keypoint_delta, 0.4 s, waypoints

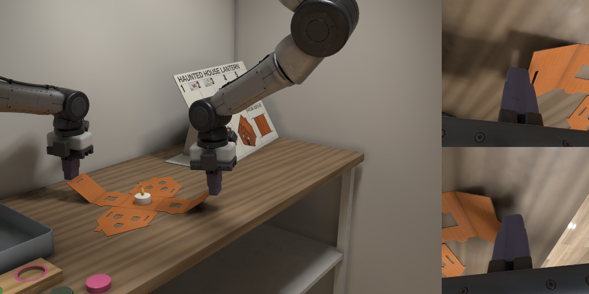R -13 399 1003, 5 100 -2, 97 -6 -25, 0. L -368 396 1093, -5 100 2, 97 5 -24, 0. Base. Camera 455, 0 29 96, 100 0 0

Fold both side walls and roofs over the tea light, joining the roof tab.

R514522496495501501504501499 L486524503504500499496499501 B500500500
